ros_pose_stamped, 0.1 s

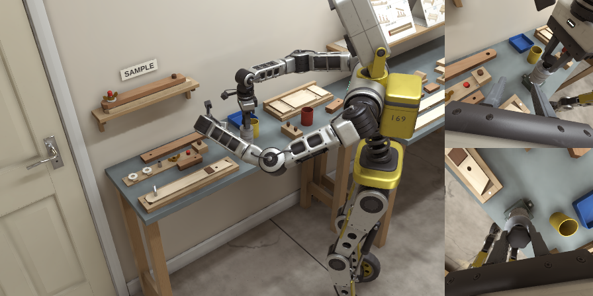R 509 -22 999, 1 0 -100, 52 -85 0, 37. L 581 92 1030, 6 -80 -60, -100 -7 0, 48. Base. Camera -15 1486 2030, 32 -75 -59, -94 -35 -6
right_pose: {position: {x: 0.5089, y: -0.0219, z: 0.9991}, orientation: {x: -0.963, y: -0.269, z: -0.003, w: 0.001}}
right_gripper: {position: 0.0374}
left_pose: {position: {x: 0.5812, y: 0.0921, z: 1.0297}, orientation: {x: 0.656, y: -0.608, z: 0.328, w: 0.305}}
left_gripper: {position: 0.0483}
base: {forward: 0.0000, left: 0.0000, turn_left: 0.000}

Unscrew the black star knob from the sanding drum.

right_pose: {position: {x: 0.5089, y: -0.0217, z: 1.0010}, orientation: {x: -0.872, y: -0.490, z: -0.002, w: -0.003}}
right_gripper: {position: 0.0278}
left_pose: {position: {x: 0.5810, y: 0.0922, z: 1.0299}, orientation: {x: 0.656, y: -0.608, z: 0.328, w: 0.305}}
